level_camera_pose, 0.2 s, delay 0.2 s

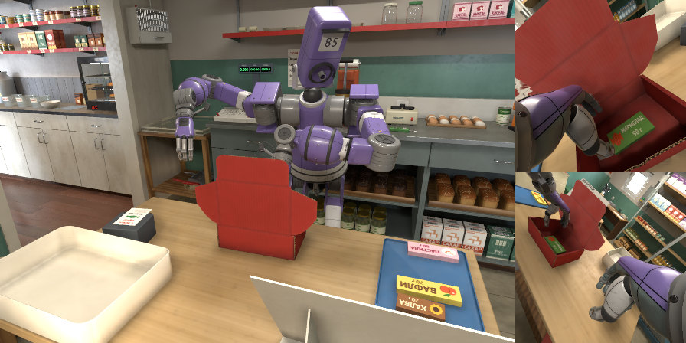R -256 358 1164, -2 100 -1, 7 -1 -100, 37, tips 15 21 125, 21 73 125, 4 73 125, -13 73 121. L 32 460 931, 0 100 0, 34 0 94, 65, tips 15 -7 124, 21 -87 126, 3 -87 125, -13 -87 121. Base. Camera 580, -1 34 94, 100 3 0
R436589541498600499507499400037t500500500i500500500m500500500r500500500 L508615483500600500534500594065t500500500i500500500m500500500r500500500 B500500500

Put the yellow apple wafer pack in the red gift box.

L540611474500600500535500594066r500501500
